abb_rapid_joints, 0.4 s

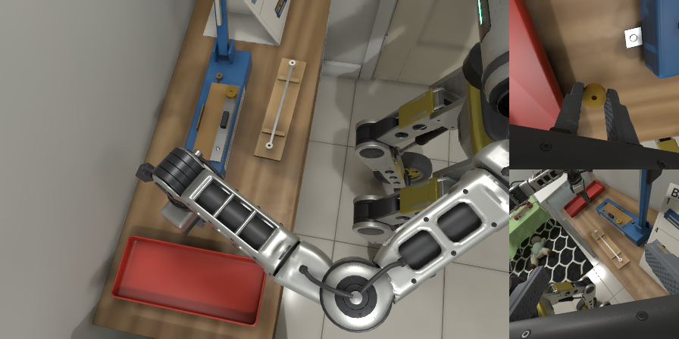R joints -22 78 68 114 -41 89 -16, 303 -308 406, 33 79 -52, 83 -50 -23, 110. L joints 69 43 -70 78 -105 92 1, 520 273 70, -1 0 -100, -52 -85 1, 25. Torso joints 374. Base. Camera 351 489 847, 10 -38 -92, -99 -11 -6
T_ROB_R: MoveAbsJ [-21.7,78.2,67.8,113.9,-40.9,88.9,-15.5], vmax, fine, tool0;
T_ROB_R: g_MoveTo 110.0;
T_ROB_L: MoveAbsJ [69.3,43.1,-70.0,78.5,-105.4,92.5,0.9], vmax, fine, tool0;
T_ROB_L: g_MoveTo 25.0;
Set_torso [374.0];
Set_base [0.0,0.0,0.0];

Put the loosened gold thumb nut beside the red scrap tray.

T_ROB_L: MoveAbsJ [64.7,42.0,-72.3,75.2,-108.0,85.5,-8.7], vmax, fine, tool0;
T_ROB_L: g_MoveTo 20.7;
Set_base [-0.2,0.0,0.0];
